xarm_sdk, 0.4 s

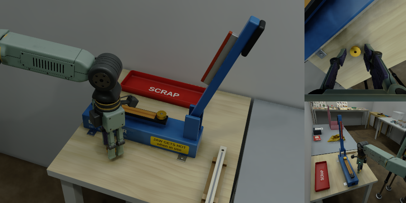R 555 -262 29, 0 0 -100, -82 -58 0, 45. Base. Camera -114 -377 736, 77 0 -63, 3 -100 3
arm.set_servo_cartesian([555.3, -262.0, 28.7, -180.0, -0.1, -54.7])
arm.set_gripper_position(319)
base.move(0.0, 0.0, 0.0)

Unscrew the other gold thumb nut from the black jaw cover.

arm.set_servo_cartesian([558.8, -269.9, 71.8, -180.0, -0.2, -71.4])
base.move(-0.1, 0.1, 0.0)
